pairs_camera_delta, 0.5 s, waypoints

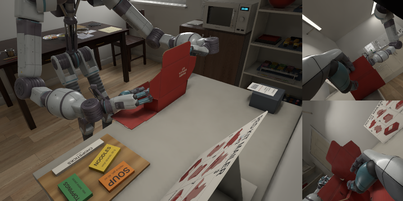R -26 -45 947, 69 -41 59, 70 19 -69, 34, tips 22 31 153, 29 85 155, 6 86 154. L 170 -180 1095, -49 86 -11, 49 38 78, 38, tips 21 -29 153, 30 -87 155, 6 -87 154. Base. Camera 565, -2 -84 -54

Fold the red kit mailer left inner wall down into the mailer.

R: position x=+3 y=+10 z=+5 rotation rx=+1.6 ry=-0.8 rz=+0.8 grip=+2 thumb thumb_x=-5 thumb_y=-2 thumb_z=+1 index index_x=+0 index_y=+0 index_z=+0 middle middle_x=-3 middle_y=+2 middle_z=+1 | L: position x=-36 y=+36 z=-30 rotation rx=+3.9 ry=+1.6 rz=-2.7 grip=+11 thumb thumb_x=+0 thumb_y=+5 thumb_z=+0 index index_x=+0 index_y=-5 index_z=+0 middle middle_x=+0 middle_y=-6 middle_z=+0 | base forward=+0 left=+0 turn_left=+0.0
